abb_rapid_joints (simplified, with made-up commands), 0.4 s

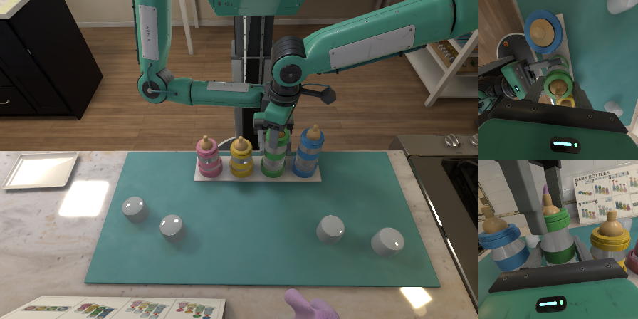R joints 18 12 -84 101 -69 -84 -91, 453 51 107, 100 0 -3, 0 -100 0, 59. L joints 92 25 -113 116 -99 69 158, 450 53 164, 0 -1 -100, 91 -41 0, 57. Torso joints 857. Base. Camera 905 -28 668, -60 -3 -80, -2 100 -2
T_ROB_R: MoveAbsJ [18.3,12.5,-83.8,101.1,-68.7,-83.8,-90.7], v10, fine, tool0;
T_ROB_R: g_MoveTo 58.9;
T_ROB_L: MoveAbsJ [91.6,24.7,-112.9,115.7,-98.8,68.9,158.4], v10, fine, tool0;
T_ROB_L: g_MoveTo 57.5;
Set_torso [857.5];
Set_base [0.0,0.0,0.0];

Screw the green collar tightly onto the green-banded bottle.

T_ROB_R: MoveAbsJ [18.4,12.3,-83.6,101.2,-68.4,-83.8,-91.2], v10, fine, tool0;
T_ROB_R: g_MoveTo 50.3;
T_ROB_L: MoveAbsJ [92.9,23.7,-115.4,115.5,-99.1,67.1,135.1], v30, fine, tool0;
T_ROB_L: g_MoveTo 47.6;
Set_torso [854.8];
Set_base [0.0,-0.1,0.0];
